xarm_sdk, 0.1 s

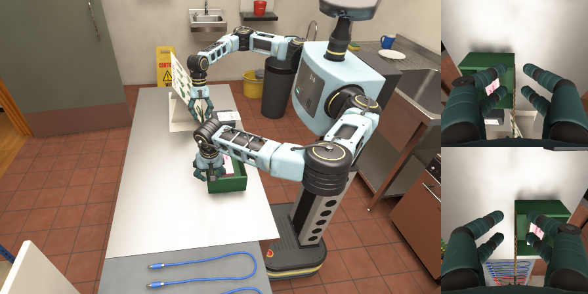R 492 -171 188, -2 23 -97, -100 -2 1, 29, tips 18 -22 131, 19 24 131, -19 25 131, -19 -24 131. L 489 183 189, -1 -24 -97, 100 1 -2, 20, tips 19 19 131, 19 -18 130, -19 -18 130, -19 18 130. Base. Camera 541 775 834, -11 -74 -66, -99 13 2
right.set_servo_cartesian([492.2, -170.7, 188.4, 179.3, 13.6, -89.0])
right.set_gripper_position(223)
right.move_thumb(18.4, -21.9, 131.0)
right.move_index(18.6, 23.6, 131.0)
right.move_middle(-18.6, 24.7, 131.3)
right.move_ring(-18.6, -24.1, 131.3)
left.set_servo_cartesian([489.0, 183.2, 188.6, -179.0, 13.6, 91.0])
left.set_gripper_position(155)
left.move_thumb(18.7, 18.9, 130.6)
left.move_index(18.6, -17.7, 130.5)
left.move_middle(-18.6, -18.1, 130.3)
left.move_ring(-18.6, 17.9, 130.5)
base.move(0.0, 0.0, 0.0)

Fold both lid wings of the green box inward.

right.set_servo_cartesian([491.1, -144.7, 188.7, 179.4, 13.8, -89.0])
right.set_gripper_position(172)
right.move_thumb(18.4, -19.9, 131.0)
right.move_index(18.6, 19.6, 131.0)
right.move_middle(-18.6, 20.7, 131.3)
right.move_ring(-18.6, -20.1, 131.3)
left.set_servo_cartesian([488.8, 156.3, 188.8, -179.1, 13.8, 91.0])
left.set_gripper_position(178)
left.move_thumb(18.4, 19.8, 131.6)
left.move_index(18.6, -20.0, 131.5)
left.move_middle(-18.6, -19.4, 131.1)
left.move_ring(-18.6, 20.2, 131.5)
base.move(0.0, -0.2, 0.0)
